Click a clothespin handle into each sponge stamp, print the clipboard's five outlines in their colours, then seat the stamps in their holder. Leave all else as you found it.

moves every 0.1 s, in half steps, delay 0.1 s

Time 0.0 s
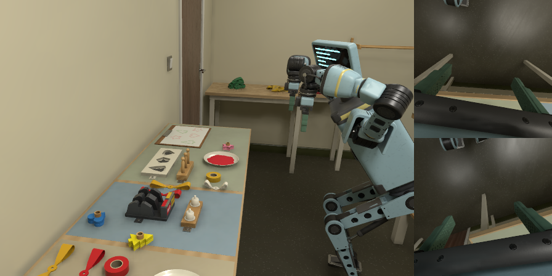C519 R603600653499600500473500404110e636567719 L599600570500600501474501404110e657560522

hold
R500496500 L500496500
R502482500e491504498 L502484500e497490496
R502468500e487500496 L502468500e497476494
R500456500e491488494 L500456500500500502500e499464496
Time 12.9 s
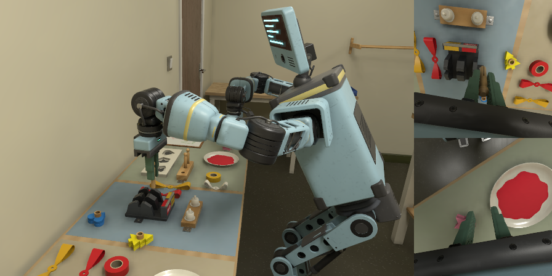C519 R527628595500600500459500409030e560571664 L463606452500600501474501403014e536568436

L480526394498504500500
L484550428
L491570461496502501500
L495570483
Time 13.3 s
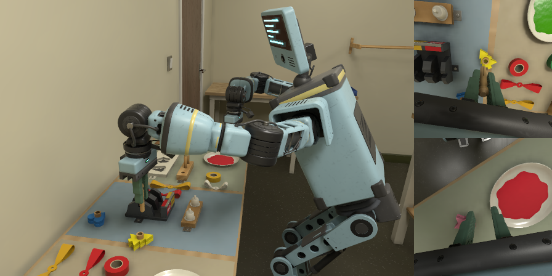C519 R527628595500600500459500409030e560571664 L460614433501600501472501404014e536569436

L497552494
L500526500
L500508500
hold
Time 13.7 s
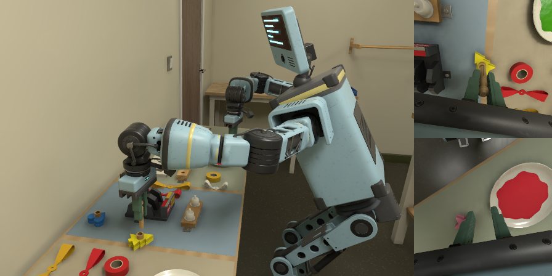C519 R527628595500600500459500409030e560571664 L460623431500600500471500404014e536574435

hold
L493514503
L489530504
L491530504
L496522501500500502500
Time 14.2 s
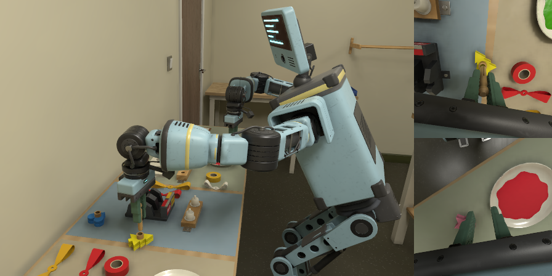C519 R527628595500600500459500409030e560571664 L459627432501600500472500404014e535573436

L500516500
L500516500
L500516500
L500514500
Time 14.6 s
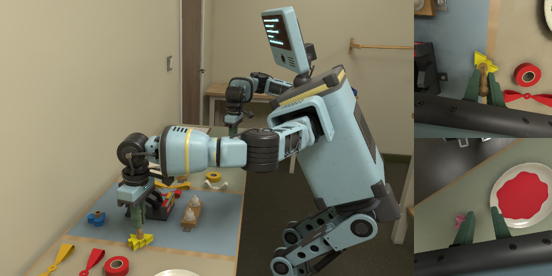C519 R527628595500600500459500409030e560571664 L458631432500600500472500404014e535574436

L500514500
L500522500
L500526500
L502532500
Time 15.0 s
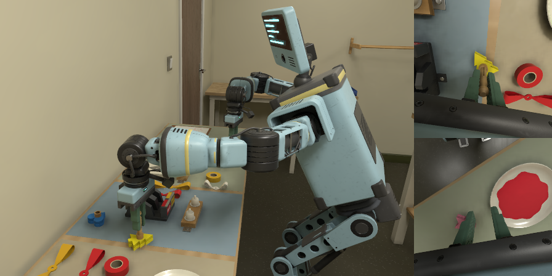C519 R528628595500600500459500409030e560571664 L458632432499600500472499404014e535574436

L502532498
hold
hold
hold
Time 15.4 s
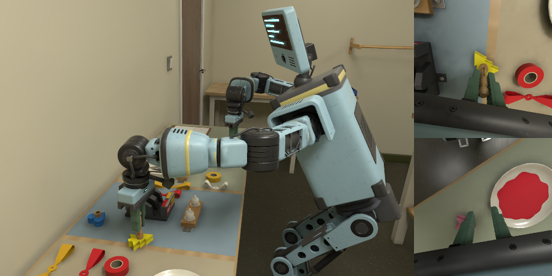C519 R528628595500600500459500409030e560571664 L458632432499600500471500404014e535574436

hold
L502514500
L502504500502500498516
L502500500
L502498500500500498500
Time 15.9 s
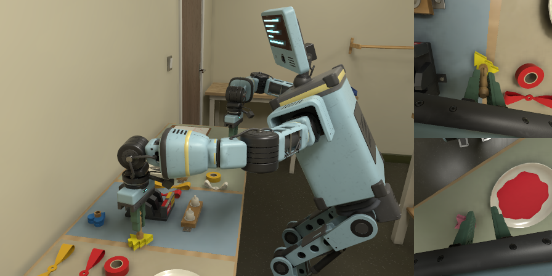C519 R527628595500600500459500409030e560571664 L458633432499600500471500404019e535575436

hold
L500496500
L500478500
L500452502
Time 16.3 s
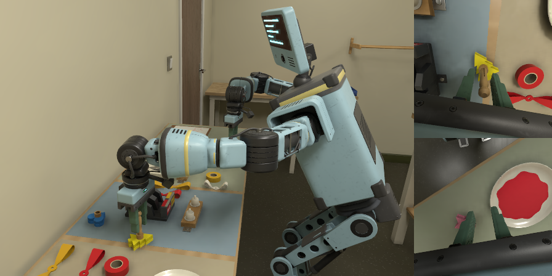C519 R527628595500600500459500409030e560571664 L458632432500600500471500404030e535574436

L504426520
L508416541e504484501
L514436575e506498497
L521470602e504500497
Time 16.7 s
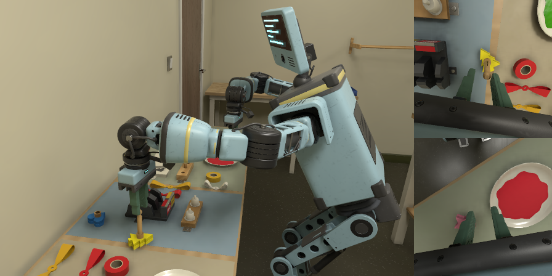C519 R527628595500600500459500409030e560571664 L459618437500600500471500404030e535571436

L522490616500498500500
L523500620
L523500622
L525502623
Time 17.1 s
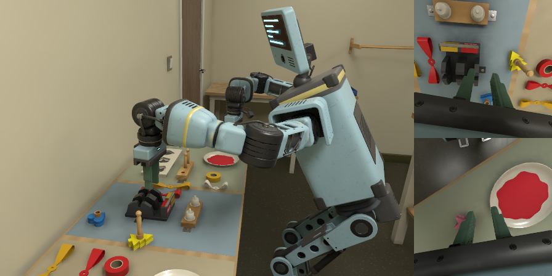C519 R527628595500600500459500409030e560571664 L463613460499600500472499404030e535570436

L524502626
L524502626
L523502624
L523504624
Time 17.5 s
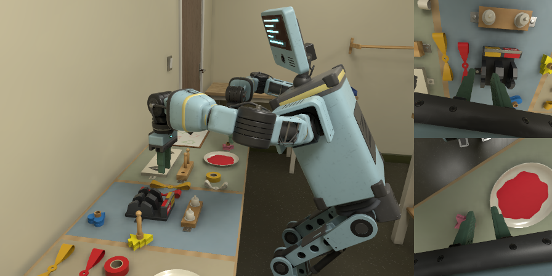C519 R527628595500600500459500409030e560571664 L468613487500600500472500404030e531559442

L524504626
L524502626e460454571
L524502626e460460577
L524504626e461462585
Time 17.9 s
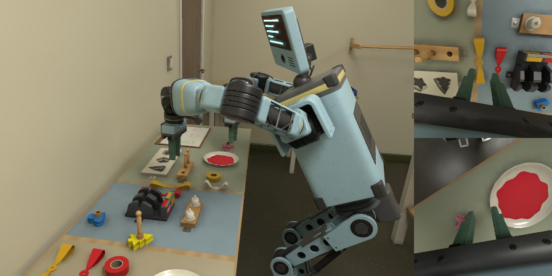C519 R527628595500600500459500409030e560571664 L473613513500600500472500404030e523548456

L522504618500500502500e467466586
L520506604
L514514575
L508522543e482506532
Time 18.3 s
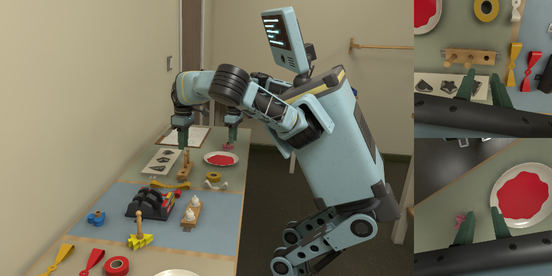C519 R527628595500600500459500409030e560571664 L478614538500600499473499404030e515540474

L503516518e487514509
L501506506e496508499
L500500500502500500500e500502498
L500500500
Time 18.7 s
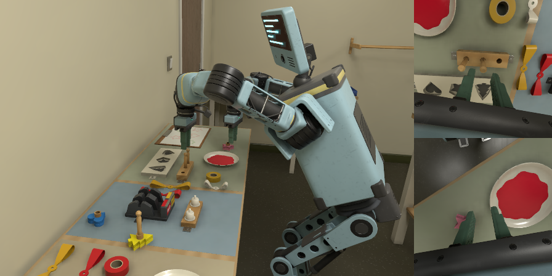C519 R527628595500600500459500409030e560571664 L479617544500600499473499404030e512541478

L500504500
L498524498
L497544496
L498560498
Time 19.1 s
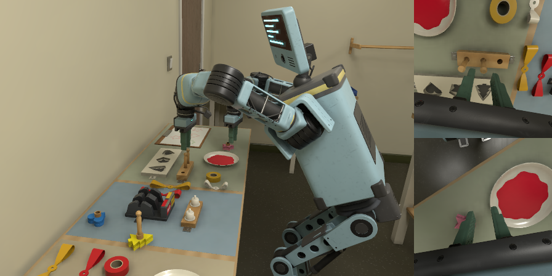C519 R527628595500600500459500409030e560571664 L479619544500600500473500404030e512542478

L498564500e480532504
L500558500e479542498
L500546500e485534497
L500528500
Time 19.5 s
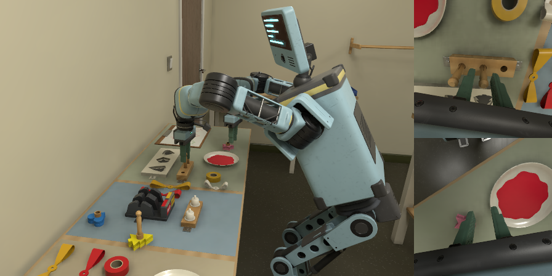C519 R527628595500600500459500409030e560571664 L479632544500600500473500404030e508549479

L500508500
hold
L500498500500500500470
L500500500
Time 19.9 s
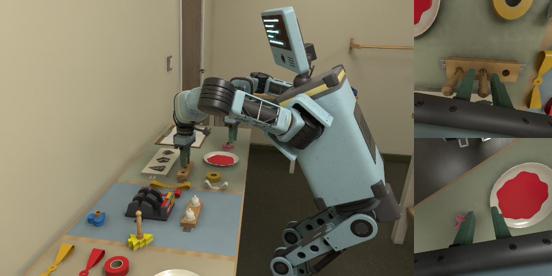C519 R527628595500600500459500409030e560571664 L479635544500600500473500404030e507551479

hold
hold
hold
hold
R498480500 L500476500
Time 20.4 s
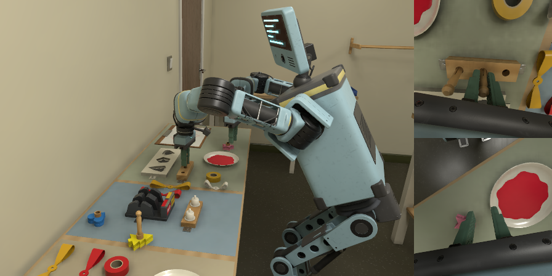C519 R527628595500600500459500409030e560571664 L479635544500600500473500404014e507551479

R491460504 L500450500
R466456513500498500500 L500420500
R437466524 L499404496
R422480531500496500500 L492400477
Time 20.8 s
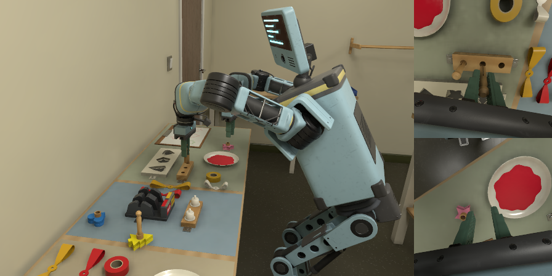C519 R522620597500600500460500408030e560568664 L479622543500600500473500404014e510547477

R422494531 L484412450500498498500
R437500524500498500500 L475442419
R456500516500498500500 L466474395500498500500
R477500508 L462492383498498500500
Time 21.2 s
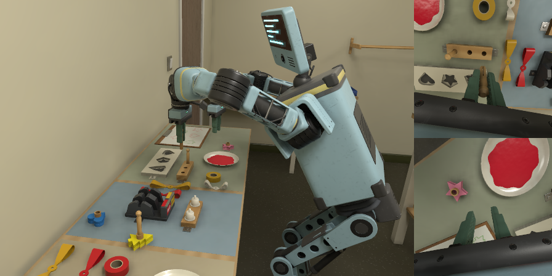C519 R507619603501600500462500408030e558569660 L475606530500600501473501404014e516543469

L464498385498498500500
L465500391498498500500e524540443
L469502402498498500500
L475502423
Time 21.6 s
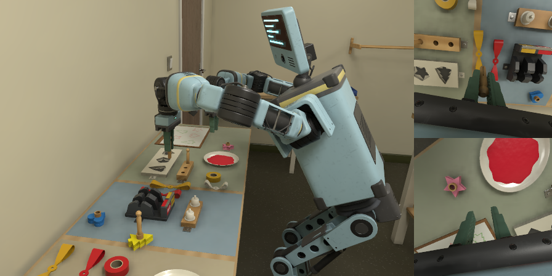C519 R505619604500600500462500407030e558569659 L467606506500600501475501403014e522551454

L482500448
R500500502 L491500473
hold
L500500500500498500500
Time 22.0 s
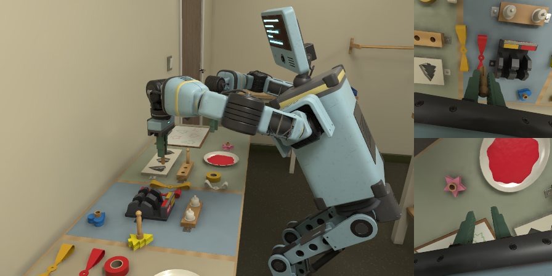C519 R505618604500600500462500407030e558569659 L464606496500600500475500403014e525555449

hold
hold
hold
B500503500
B501507500
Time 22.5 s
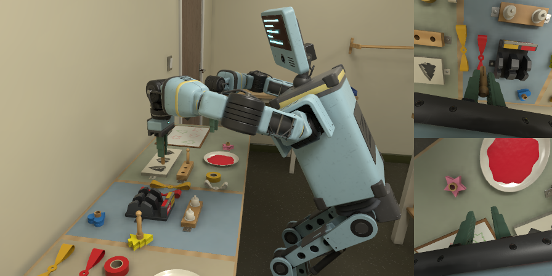C519 R505619604500600500462500407030e558569659 L464606496500600500476500403014e525555449

B501513500
L498502498 B501518500
B501522499
B501526499
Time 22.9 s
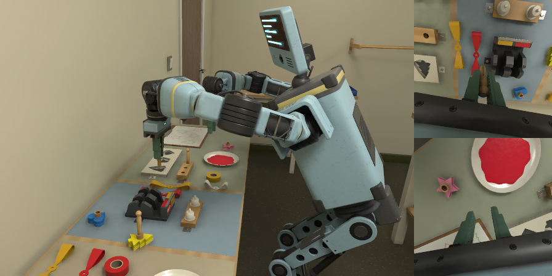C519 R502619598500600500462500407030e555569655 L461606491500600500476500403014e522555445

B501530499
B502532500
B502534500
B502535499
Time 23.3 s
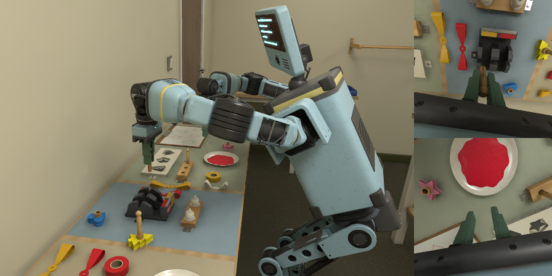C519 R497618587500600500462500408030e550569644 L455606479500600500476500403014e516555434

B502536499
B502536499
B502536500
B502534500
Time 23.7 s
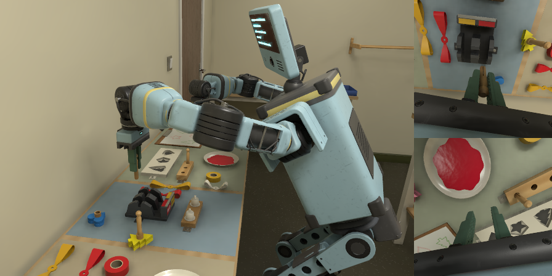C519 R489619573500600500462500408030e543569630 L448606466500600500475500403014e509555420

B502532499
B501529499
B501525500
B501521500
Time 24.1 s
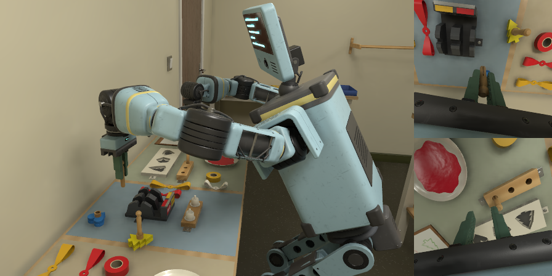C519 R483619561500600500462500408030e537569617 L441606454500600500475500403014e502555408

B501517500
B501512500
B501507500
hold
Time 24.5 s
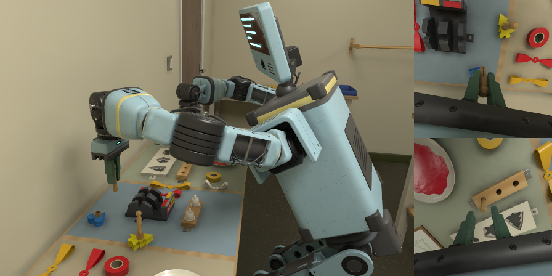C519 R480619555500600500462501408030e533569611 L438606448500600500475500403014e499555401

hold
hold
hold
hold
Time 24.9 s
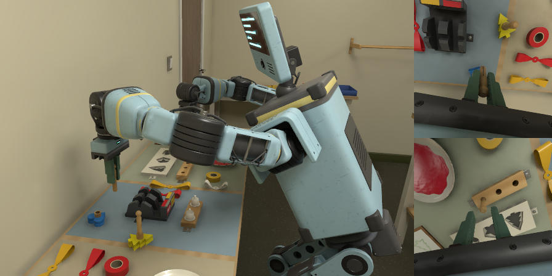C519 R480618555500600500462500408030e533569610 L438606448500600500475500403014e498555400

L480500510500498500500
L457502522
L435514533500496500500
L425528535500494500500
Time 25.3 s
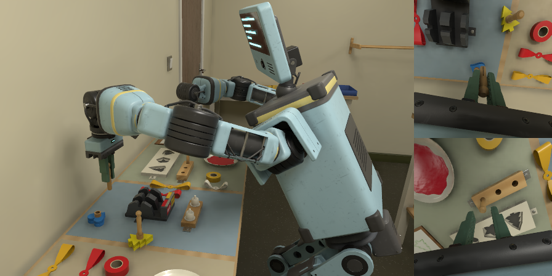C519 R480618555500600500462500408030e533569610 L432606451500600500476500403014e495553405

L444552525
L472572513500498502500
L491568504
L498550500
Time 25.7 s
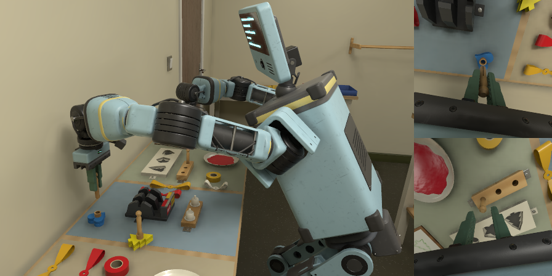C519 R480619555500600500462500408030e533569610 L422619455500600500479500402014e487553416

L500526500
hold
hold
hold
L498518498
